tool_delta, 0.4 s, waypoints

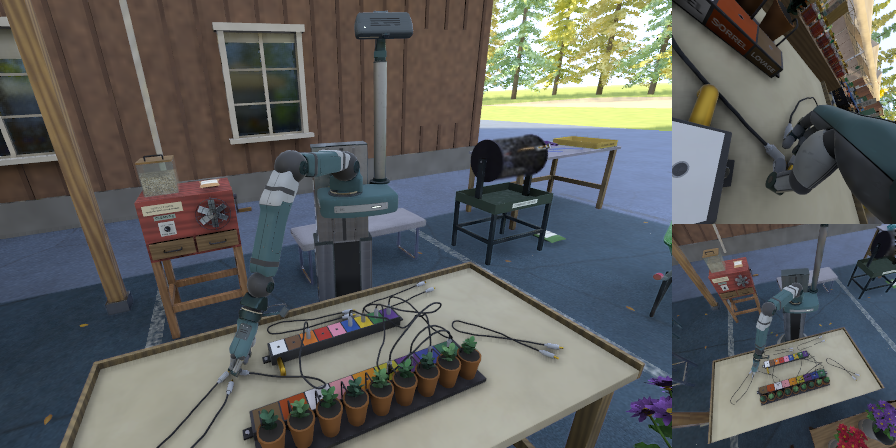R -296 695 701, -23 97 4, -21 -2 -98, 9, tips 17 29 107, 18 63 108, 6 44 75. Base. Camera 712, -2 37 93, 100 5 0

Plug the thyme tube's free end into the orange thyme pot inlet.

R507503515500499498494t500501500i501494499m499500500 B500500500
